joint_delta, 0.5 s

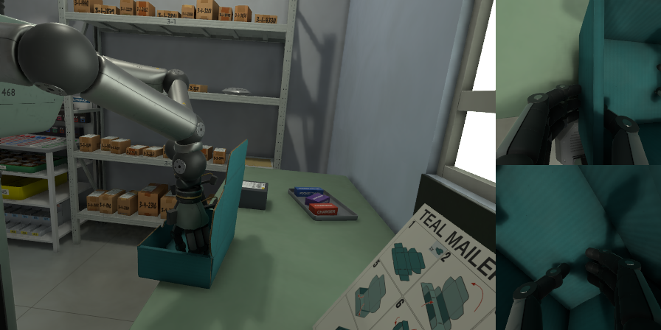R joints 90 10 -115 79 -65 4 -164, 557 -46 820, 2 1 -100, 80 -60 1, 23, tips 0 -22 143, 23 20 146, 0 19 145, -23 21 145. L joints 88 40 -115 110 -47 -25 -123, 533 133 824, 34 -17 -93, -13 -98 14, 5, tips 0 18 144, 23 -4 143, 0 -4 142, -23 -3 144. Torso joints 743. Base. Camera 738 -709 1218, -8 97 -23, 99 9 7

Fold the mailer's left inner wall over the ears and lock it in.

R501500500502500499502501t500501501i500502501m500503501r500500501 L506513501509498501498495t500475487i500505498m500504498r500507496 B500500501
